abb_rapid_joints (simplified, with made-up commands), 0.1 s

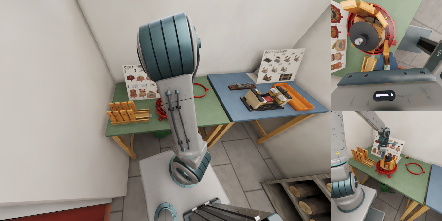R joints -35 18 -52 122 20 48 46, 448 -66 234, 0 1 -100, -96 -26 -1, 13. Torso joints 560. Base. Camera -6 127 763, 57 -19 -80, -32 -95 0
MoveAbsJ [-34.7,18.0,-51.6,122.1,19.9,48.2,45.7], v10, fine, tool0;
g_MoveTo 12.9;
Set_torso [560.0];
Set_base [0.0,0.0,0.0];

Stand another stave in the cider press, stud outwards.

MoveAbsJ [-27.3,20.3,-50.1,120.4,21.1,48.2,36.6], v300, fine, tool0;
g_MoveTo 0.0;
